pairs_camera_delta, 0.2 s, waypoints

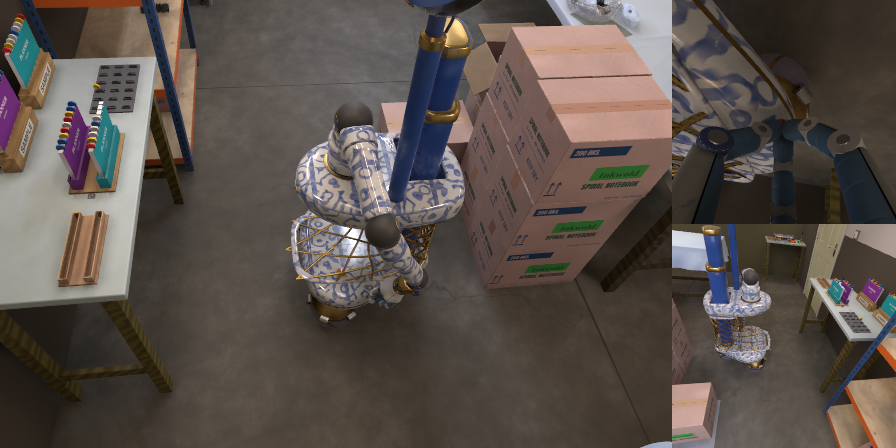R 147 263 1844, -44 37 82, -45 70 -55, 0, tips 0 -10 145, 7 3 145, -7 3 146. Base. Camera 1915, 6 -59 -80

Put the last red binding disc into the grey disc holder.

position x=-2 y=+5 z=-4 grip=+13 thumb thumb_x=+1 thumb_y=+24 thumb_z=-17 index index_x=-13 index_y=-17 index_z=-12 middle middle_x=+11 middle_y=-17 middle_z=-11 | base forward=+0 left=+0 turn_left=+0.0
